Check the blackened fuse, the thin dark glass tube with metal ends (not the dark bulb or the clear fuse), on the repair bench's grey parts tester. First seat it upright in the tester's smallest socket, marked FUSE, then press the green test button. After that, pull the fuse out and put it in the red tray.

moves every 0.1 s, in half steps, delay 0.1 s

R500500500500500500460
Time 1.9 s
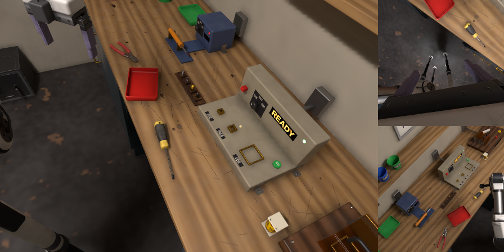C553 R440591369499600501594501467110e369576401

R515512513500504500460
R540530533500510500460
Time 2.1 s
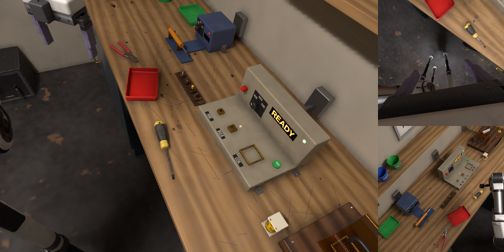C553 R440591369500600501594501466110e369577401

R559546552500514500460
R568554559500518500460e542534528
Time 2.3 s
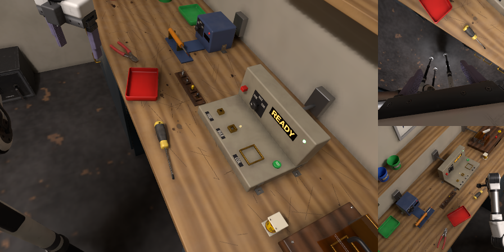C553 R445595374499600501593501462084e372578403

R570554559501520498460
R571554560501522498460
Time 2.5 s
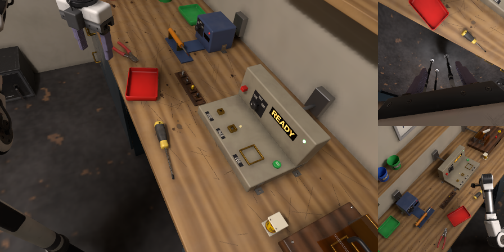C553 R452601380499600500590501456061e376582406

R573554562501524498472
R573556562501526498500e540522512
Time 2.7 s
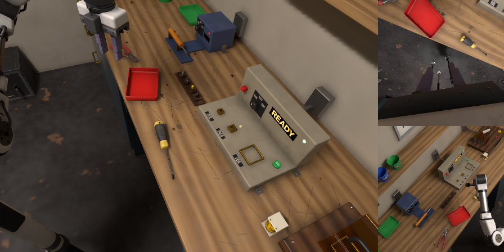C553 R460607386499600500586501449033e382586409

R571554560501526498500e534508504
R570552559501528498500e541520509
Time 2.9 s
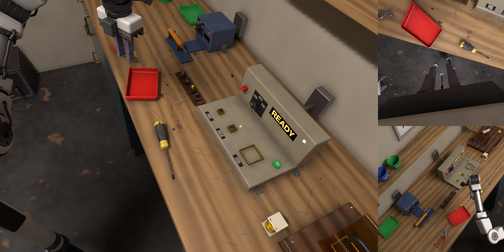C553 R467613393499600500581501441026e386590411

R571554562501528498500e551532512
R572556564501528498500
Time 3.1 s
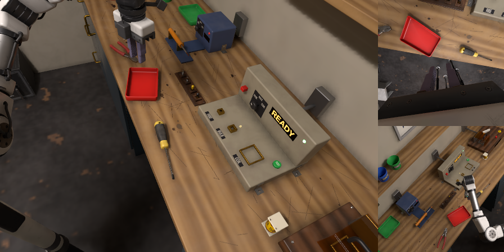C553 R475618399499600500574500433026e391591412

R571554562503526499500
R571554560503526499500
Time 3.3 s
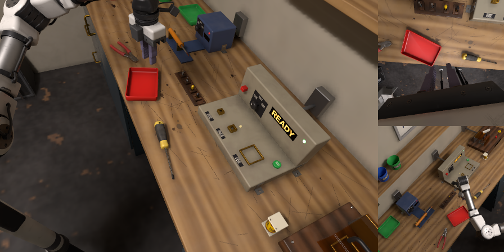C553 R482624406499600499567500426026e396595413

R571556560501526498500
R571556562501524496500
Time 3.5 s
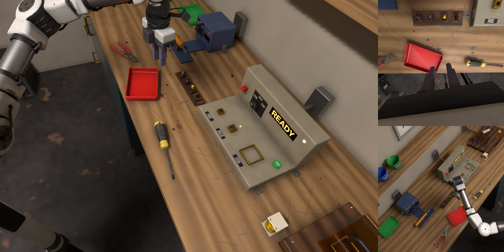C553 R489630412499600500560501420026e403599413

R571556562501522496500
R571558562503520499500
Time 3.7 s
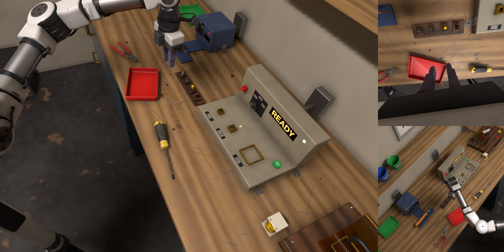C553 R496636418500600500553500415026e409602413

R566560556503516499500
R561558553501512498500
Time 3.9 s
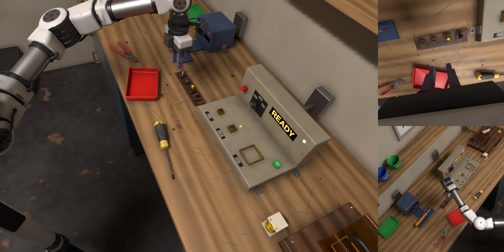C553 R504642424499600500546500411026e416605412

R549554545
R538548533503502499500
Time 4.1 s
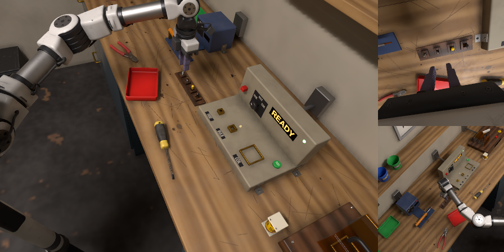C553 R510648429499600499543499410026e423608410

R523536520
R510524509
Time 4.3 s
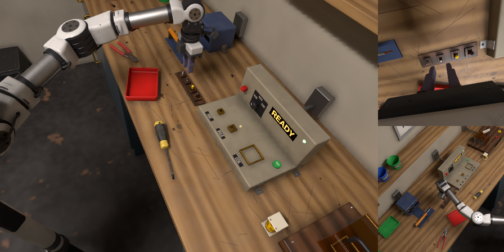C553 R513653432499600500543500410026e427611409

R503514503
hold
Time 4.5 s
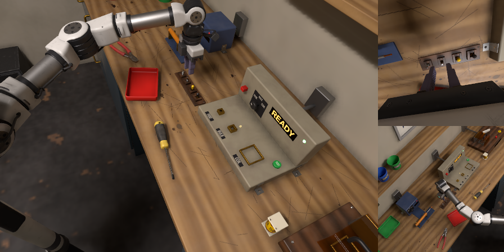C553 R513655433499600500543500410026e429612408

hold
hold
hold
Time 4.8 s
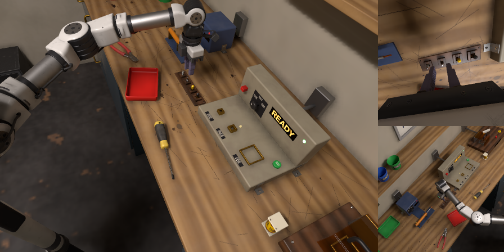C553 R514656433500600500543500410026e429612408

R497524497
R494544494
R494548494498500499500
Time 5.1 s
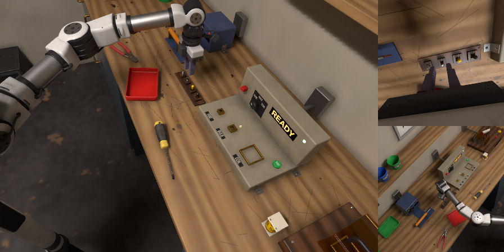C553 R514657433500600500543500410026e428613409

R499532497
R500516500
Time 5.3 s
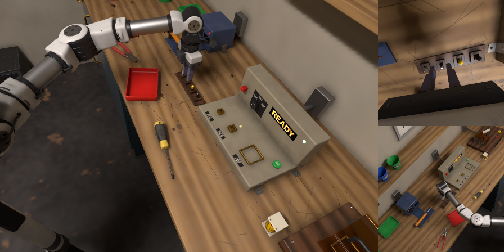C553 R513663432500600500543500410026e426616410

hold
hold
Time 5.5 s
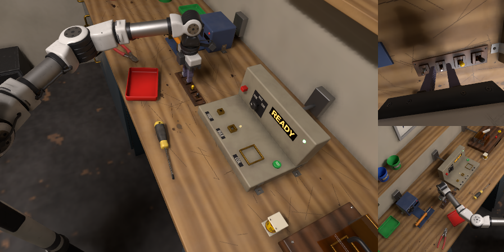C553 R513665432500600500543500410026e426617410

R500500500
hold
hold
R500500500500500500474
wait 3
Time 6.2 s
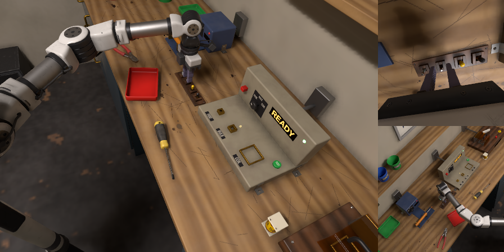C553 R513665432500600500543500410026e426617410

hold
hold
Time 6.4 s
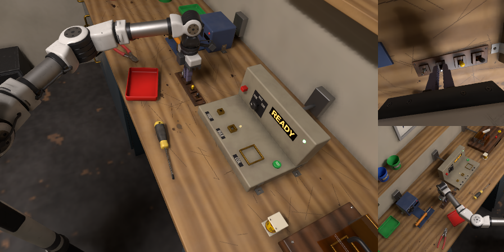C553 R513665432500600500543500410006e426617410

hold
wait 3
R500480500
